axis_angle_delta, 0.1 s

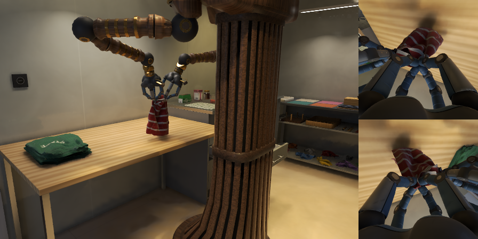R 536 -41 1088, 26 41 -88, 64 61 47, 8, tips 0 -15 173, 13 -2 173, 0 12 172, -12 -3 171. L 536 54 1087, 26 -40 -88, -64 61 -47, 3, tips 0 14 174, 11 1 172, -3 -9 171, -10 2 171. Base. Camera -738 1122 1319, 68 -70 -22, -71 -70 0

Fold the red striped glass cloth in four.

right position: -0.2 -0.1 0.1; rotation: 0.60 -0.74 -0.30 0.2; gripper: 0.0; thumb: 0.0 2.0 -1.4; index: -3.0 0.1 -2.2; middle: 0.0 -2.9 -2.2; ring: 2.7 0.3 -2.0
left position: -0.2 -0.1 0.1; rotation: 0.55 -0.76 0.35 0.2; gripper: 0.0; thumb: 0.0 -2.2 -1.6; index: -2.8 -0.1 -2.3; middle: 0.3 2.8 -2.2; ring: 2.9 -0.2 -2.2
base: -1.4 -1.8 0.0
